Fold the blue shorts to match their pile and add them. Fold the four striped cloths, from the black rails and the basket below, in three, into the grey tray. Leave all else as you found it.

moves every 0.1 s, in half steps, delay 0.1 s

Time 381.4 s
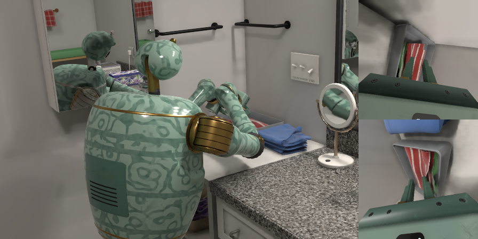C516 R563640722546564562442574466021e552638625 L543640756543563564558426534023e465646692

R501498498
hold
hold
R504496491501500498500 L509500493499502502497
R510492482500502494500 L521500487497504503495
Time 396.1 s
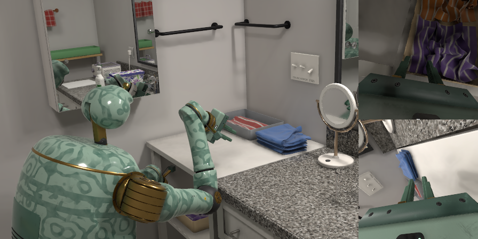C516 R538634642566557549445581480021e508663576 L480725707546575547547524415044e384685666

L504506506494498498500
L507512509493500497500
L509514510491500496500
L509516510491500496500
L509520510491500496500
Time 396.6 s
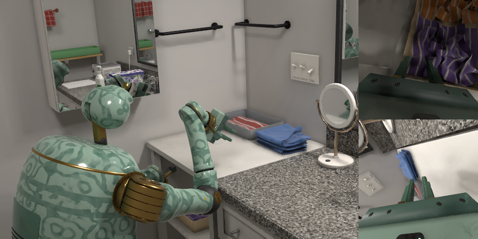C516 R538634642566557549445581480021e508663576 L482728709548577542548518414044e386685666

L507524509
L506524507498500499500
L506520507
L504520506
L503516503
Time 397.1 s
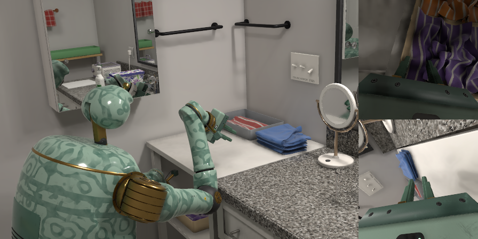C516 R538634642566557549445581480021e508663576 L484735712548578540548514414044e389685666

L502512501
L500506500500500500497
hold
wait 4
L500500500
L500502500
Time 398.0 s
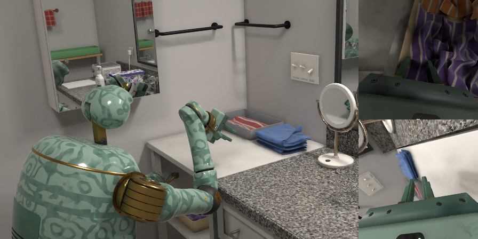C516 R538634642566557549445581480021e508663576 L484737712548578540548514414041e390686665

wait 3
L498500499
L498502499
hold
hold
L500502500500500500497
hold
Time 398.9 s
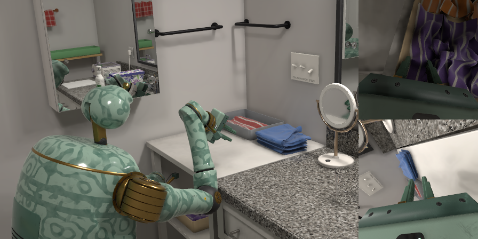C516 R538634642566557549445581480021e508663576 L484738712549578540548514414041e390686665

hold
hold
L498502499500500500496
hold
L500502500501500503497
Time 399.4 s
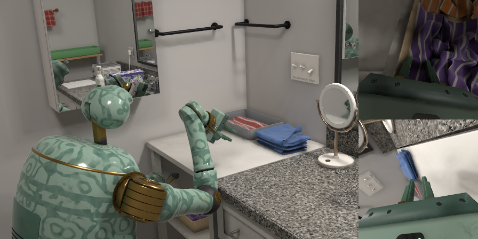C516 R538634642566557549445581480021e508663576 L485738713549578539549513414033e390686665

hold
L500502500500500500497
hold
hold
hold
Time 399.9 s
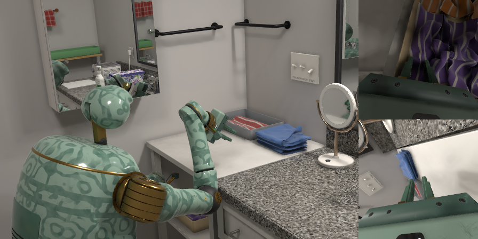C516 R538634642566557549445581480021e508663576 L485738713549578539548513414027e390686665

L500502500502500501496
hold
hold
hold
L498502499499500502496
hold
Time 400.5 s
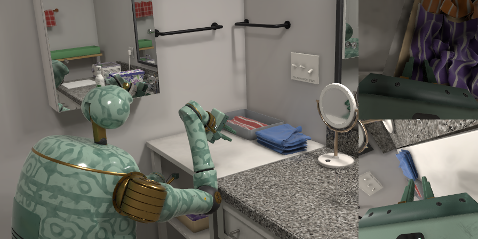C516 R538634642566557549445581480021e508663576 L485738713549578540548514414023e391686665

L500502500
L500502500500500500497
hold
hold
L498502499500500500497
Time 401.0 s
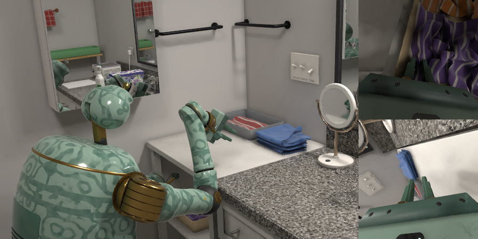C516 R538634642566557549445581480021e508663576 L485738713549578539548514414016e391686665

hold
L500502500
L500502500502500501497
hold
L500502500499500502497
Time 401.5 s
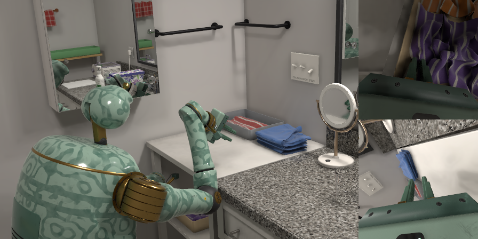C516 R538634642566557549445581480021e508663576 L485738713549578540549514414010e391686665

hold
L500502500500500500505
hold
hold
hold
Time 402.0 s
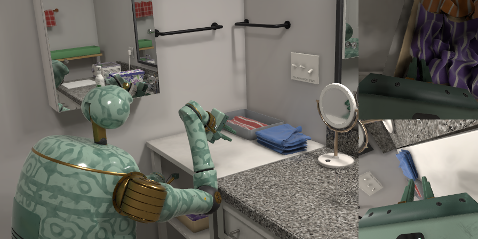C516 R538634642566557549445581480021e508663576 L485738713549578540549514414009e391686665

L498502499500500500497
hold
hold
L501502498500500500505
L501502498500500500495
hold
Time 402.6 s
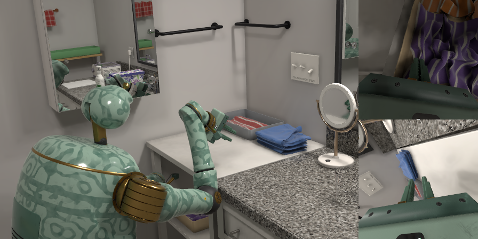C516 R538634642566557549445581480021e508663576 L485738713549578540549514414005e391686665

hold
L500502500
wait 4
L499492497
L500482496501500498500
L499468493502498496500
